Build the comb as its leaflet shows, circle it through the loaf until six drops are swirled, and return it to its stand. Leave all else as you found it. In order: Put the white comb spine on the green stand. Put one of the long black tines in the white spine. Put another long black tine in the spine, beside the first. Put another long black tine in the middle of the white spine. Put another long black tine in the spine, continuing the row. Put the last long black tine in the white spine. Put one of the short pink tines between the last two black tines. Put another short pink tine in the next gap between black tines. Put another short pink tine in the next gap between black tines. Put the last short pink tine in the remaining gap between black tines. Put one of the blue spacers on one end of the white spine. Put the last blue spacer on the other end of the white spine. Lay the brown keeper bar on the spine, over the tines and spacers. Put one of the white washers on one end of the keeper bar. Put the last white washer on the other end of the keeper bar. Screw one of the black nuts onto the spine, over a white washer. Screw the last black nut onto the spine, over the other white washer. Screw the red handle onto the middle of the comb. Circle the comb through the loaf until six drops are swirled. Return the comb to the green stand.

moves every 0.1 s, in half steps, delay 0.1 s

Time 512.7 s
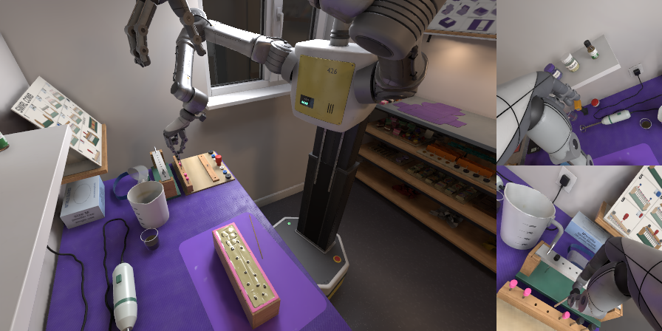C535 R421626462497600499411497455000t516538634i517561636m507548571r489545563e446518539 L461520373500600500575500566104t509510633i525388635m506387635r489387631e556505357

R453442457
R452466455t501511497m500501497r500501498
R463486463
R481496480
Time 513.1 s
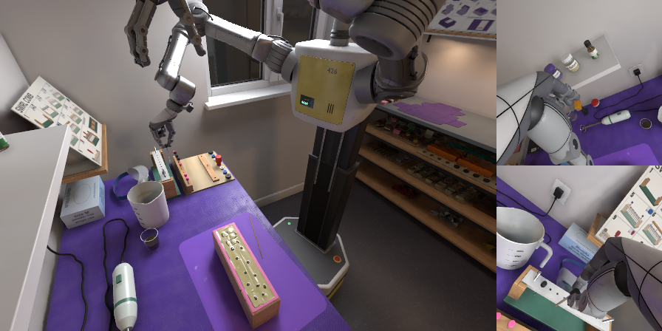C535 R411618453498600499411498455001t516538634i518560636m507549568r489546560e446515534 L460520373500600500575500566104t509510633i525388635m506387635r489387631e556505357

hold
R503496502
hold
R500500500
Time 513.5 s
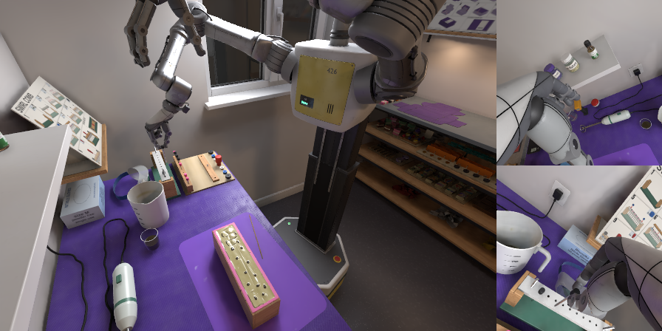C535 R410618453497600499411497455001t516538634i518560636m507549568r489546560e445515534 L461520373500600500575500566104t509510633i525388635m506387635r489387631e556505357

R489510496499500502500e494504483
R478520494e490510476
R480522495498500503500e490516481
R488518498e491516483
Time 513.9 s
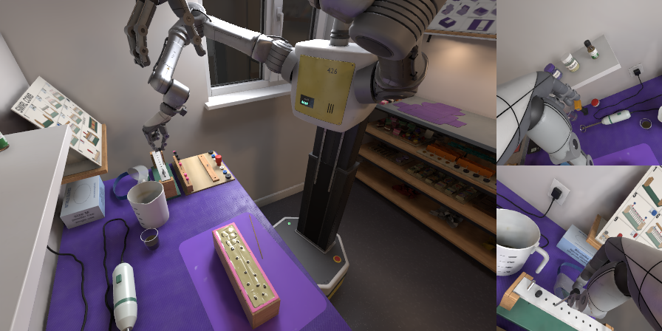C535 R406622452496600498411496455001t516538634i518560636m507549568r489546560e444517531 L460520373500600500575500566104t509510633i525388635m506387635r489387631e556505357

R496514500
R502512501
R504512500
R504512500
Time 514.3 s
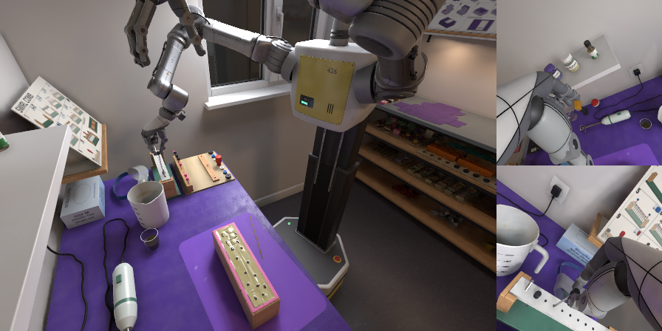C535 R405625452496600498411495455001t516538634i518560636m507549568r489546560e443519529 L460520373500600500575500566104t509510633i525388635m506387635r489387631e556505357

R503508499
hold
hold
hold
R504514500
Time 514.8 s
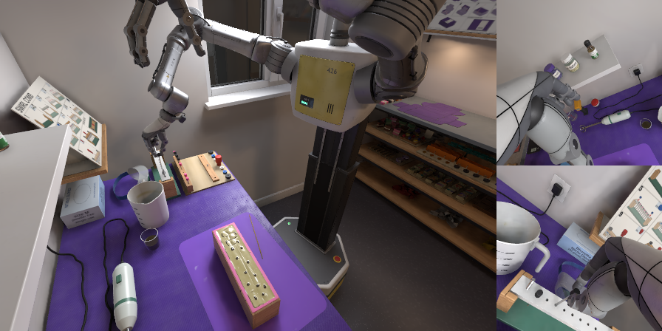C535 R405627451496600498411495455001t516538634i518560636m507549568r489546560e443520529 L460520373500600500575500566104t509510633i525388635m506387635r489387631e556505357

R504532500
R503548499
R503554499
R504550500
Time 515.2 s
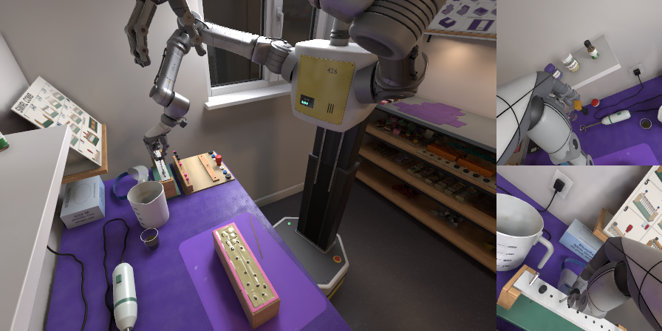C535 R405635451496600498411495455001t516538634i518560636m507549568r489546560e440526525 L460520373500600500575500566104t509510633i525388635m506387635r489387631e556505357

R504536500t501509498i501492498r500501500
R504516500t500503499i500497499r500501500
Rt500499500i500500499r500499500
Rr500499500
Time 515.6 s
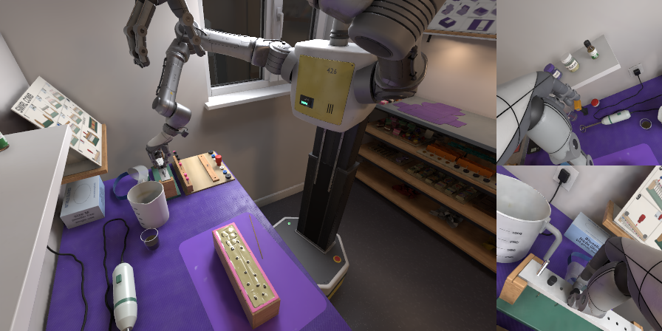C535 R405642451496600498411495455002t516537635i517561636m507549568r489547560e439529524 L460520373500600500575500566104t509510633i525388635m506387635r489387631e556505357

Rt500499500i500501500
hold
Rt500497500i500503500
R504498500
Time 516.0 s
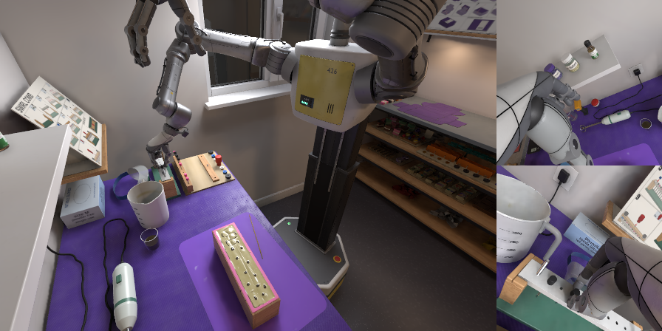C535 R405641451496600498411495455004t516535635i517563636m507549568r489546560e439529524 L460520373500600500575500566104t509510633i525388635m506387635r489387631e556505357

Ri500503500m500500502r500500502
Rt500501500i499502500m500501504r500499505
R503494502t500501500i499502500m500500505r500498507
R504472505t500499500i499503500m500498507r500498507e504482500
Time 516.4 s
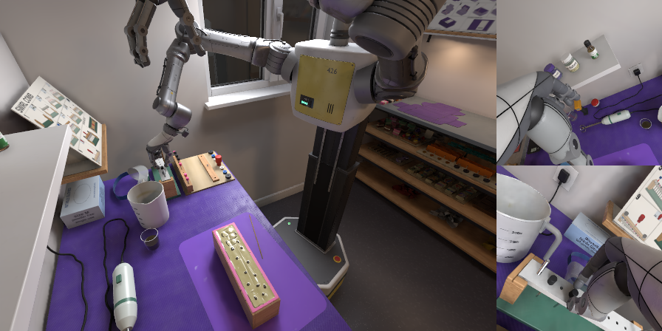C535 R405641451496600498411495455008t516534635i517566636m507549571r489545564e439529524 L460520373500600500575500566104t509510633i525388635m506387635r489387631e556505357

R510456515m500499505r500499505e510470515
R523476545r500500503e511482541
R534508579501500498500m499500502r500500502
R541526594502500497500m499500502
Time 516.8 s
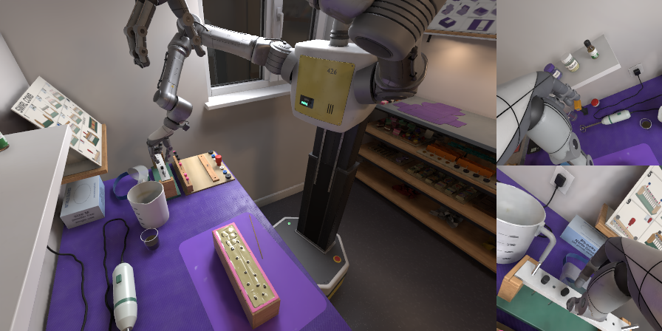C535 R408637458495600498411495455010t516532635i516569636m507548577r489543570e442525534 L460520372500600500575500566104t509510633i525388635m506387635r489387631e556505357

R540528592m500500502
R534524574501500498500m500500502
R527518554m500500502e513518546
R517508528501500498500e508514527
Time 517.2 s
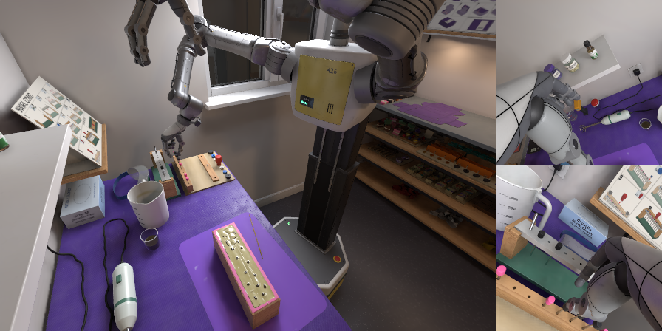C535 R415642476497600498411496455010t516532635i516569636m507547579r489543571e446528548 L460520373500600500575500566104t509510633i525388635m506387635r489387631e556505357

hold
hold
hold
hold
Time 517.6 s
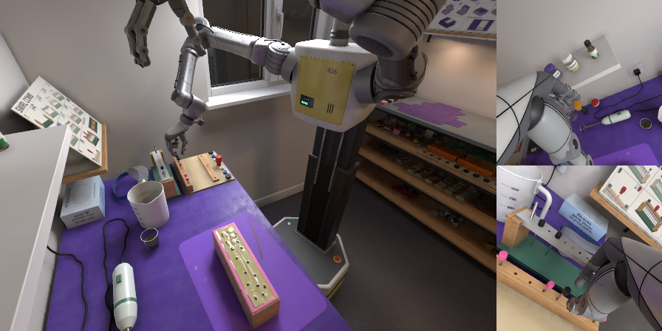C535 R416643478498600499411497455010t516532635i516569636m507547580r489543571e447529550 L460520373500600500575500566104t509510633i525388635m506387635r489387631e556505357

hold
hold
R502498501
hold
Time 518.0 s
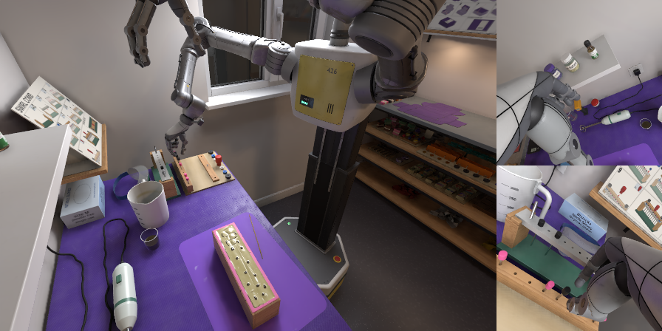C535 R416643479498600499411497455010t516532635i516569636m507547580r489543571e447529550 L460520373500600500575500566104t509510633i525388635m506387635r489387631e556505357

hold
hold
R502506492
R503516483
R503520486
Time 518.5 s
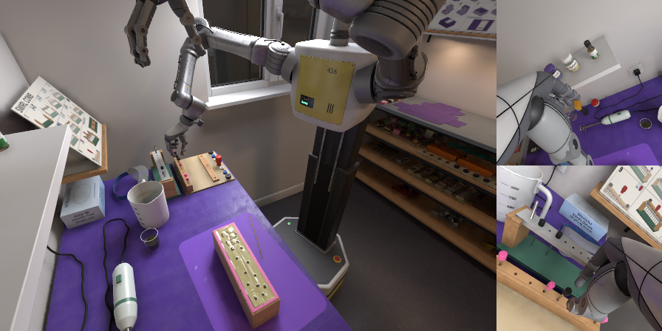C535 R416645477498600499411497455010t516532635i516569636m507547580r489543571e445530547 L460520373500600500575500566104t509510633i525388635m506387635r489387631e556505357

R503518495
R503510499
R504502500
hold
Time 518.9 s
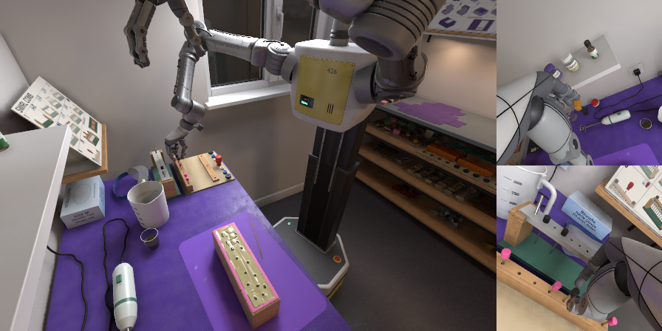C535 R416648476498600499411497455010t516532635i516569636m507547580r489543571e444532546 L460520373500600500575500566104t509510633i525388635m506387635r489387631e556505357

Rt500503500i500497500
Rt501506500i501493500
Rt501506500
Rt501506500i501493500
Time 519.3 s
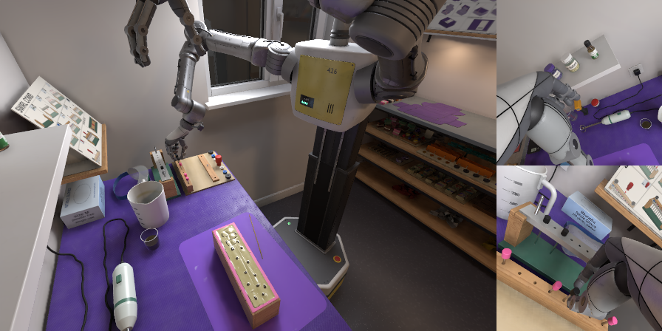C535 R416648476498600499411497455002t516537635i517564636m507547580r489543571e444532546 L460520373500600500575500566104t509510633i525388635m506387635r489387631e556505357

Rt500501500
Rt501505498i501494498
Rt501509496i502491496m500500497r500501497
Rt501512496i501490496r500500497
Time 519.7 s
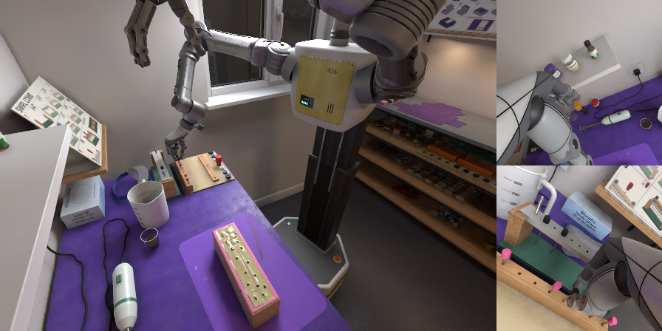C535 R416648476498600499411497455000t516538634i518562636m507547579r489543570e444532546 L460520373500600500575500566104t509510633i525388635m506387635r489387631e556505357

R503494499t501512497m500500496r500500497
R504474500t501511497m500500497r500500497
R504450500t501510497m500500497r500500497
R504434500t501510497i502489496m500500497r500500497
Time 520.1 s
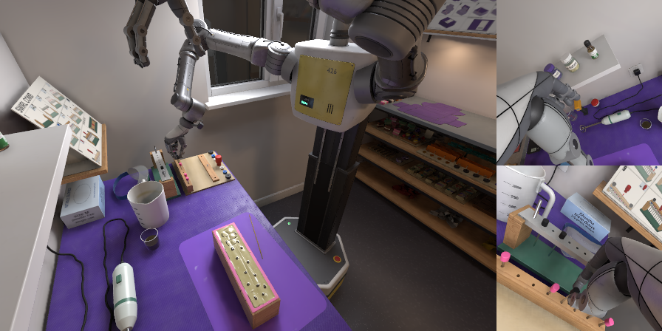C535 R416643476498600499411497455000t517539634i517562636m507548575r489544566e446529548 L460520373500600500575500566104t509510633i525388635m506387635r489387631e556505357

R503422499t501510497m500500497r500501497
R498412492
R489408482t501510497m500500497r500501497e519460511
R474424460
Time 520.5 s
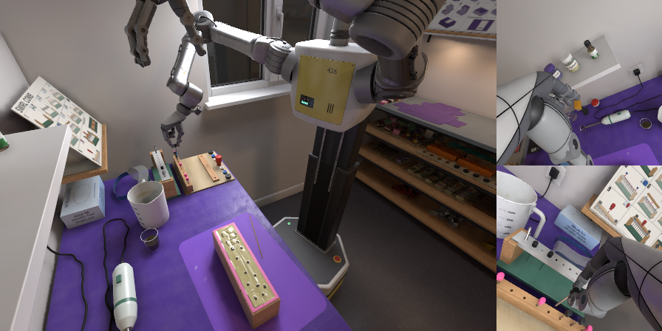C535 R415625475497600498411497455000t517539634i517562636m507548572r489545562e451521554 L461520373500600500575500566104t509510633i525388635m506387635r489387631e556505357

R462446437t501510497m500500497r500501498
R460472436
R468490450500498500500t501510497m500501498r499502499
R484496475
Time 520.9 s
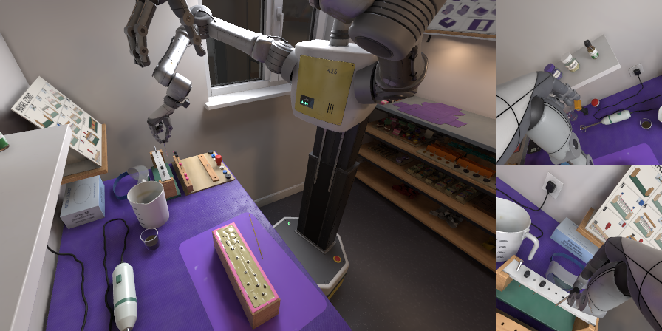C535 R406618462498600499411498455000t517539634i517562636m507548569r489546560e448518545 L460520372500600500575500566104t509510633i525388635m506387635r489387631e556505357

R498496495
hold
hold
R490510497
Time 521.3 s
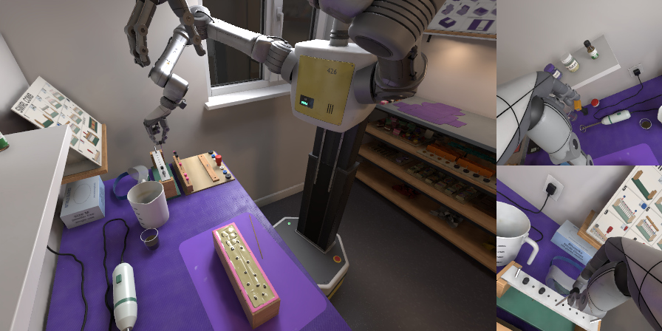C535 R406618462498600498411497455000t517539634i517562636m507549568r488547560e448518544 L461520373500600500575500566104t509510633i525388635m506387635r489387631e556505357

R476522493497500501500
R477524496496500500500
R485518498
R495514502
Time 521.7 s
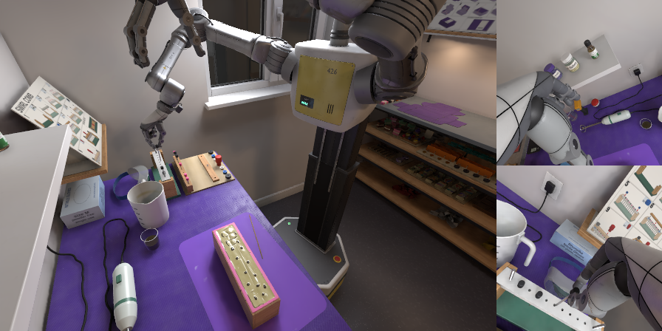C535 R400623461498600497411497455000t517539634i517562636m507549568r488547560e446521541 L460520372500600500575500566104t509510633i525388635m506387635r489387631e556505357

R502512501
R505512498
R505512498
hold
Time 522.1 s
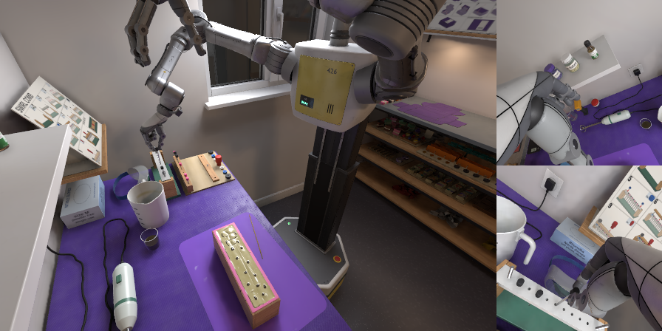C535 R401626461498600496411497455000t517539634i517562636m507549568r488547560e445523540 L461520373500600500575500566104t509510633i525388635m506387635r489387631e556505357

R502500501
hold
hold
hold
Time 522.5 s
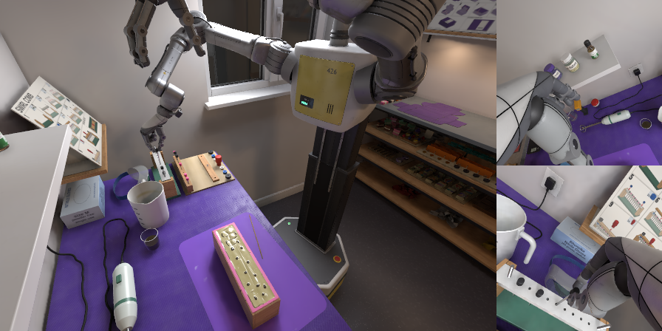C535 R400627461498600496411497455000t517539634i517562636m507549568r488547560e445523540 L460520373500600500575500566104t509510633i525388635m506387635r489387631e556505357

hold
hold
R504498497
hold
hold
